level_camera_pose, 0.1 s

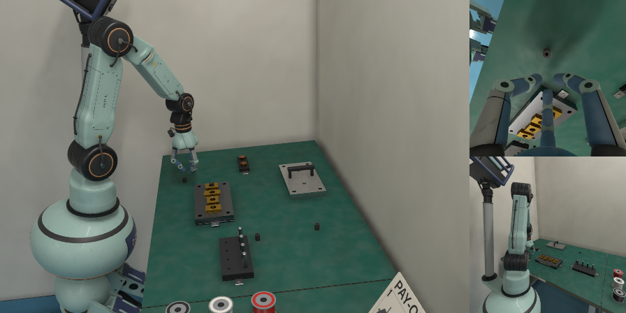R -225 746 1524, 1 100 -1, 98 0 19, 22, tips 0 -19 146, 16 9 146, -16 9 147. Base. Camera 817, -3 42 91, 100 7 0
R444686631501600499598500519022t500500500i500500500m500500500 B500500500

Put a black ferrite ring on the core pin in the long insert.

R439688636500600500598500519022
